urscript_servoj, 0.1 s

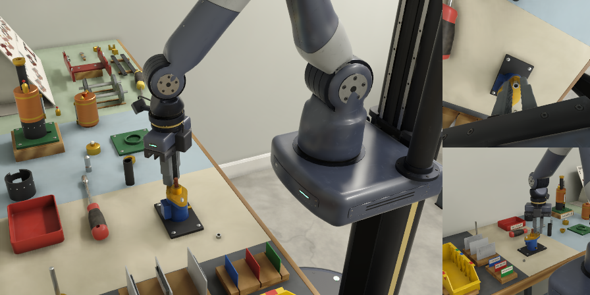R joints 5 32 106 0 42 43, 430 -32 947, -1 1 -100, -75 -66 0, 16. Torso joints 563. Base. Camera 667 758 1519, -35 -78 -52, -91 40 0
servoj([0.0912, 0.5669, 1.8436, 0.0075, 0.7380, 0.7477])
rq_move(218)
set_torso([0.563])
set_base([0.000, 0.000, 0.0000])

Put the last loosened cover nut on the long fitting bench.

servoj([0.0869, 0.5699, 1.8401, 0.0004, 0.7409, 1.2196])
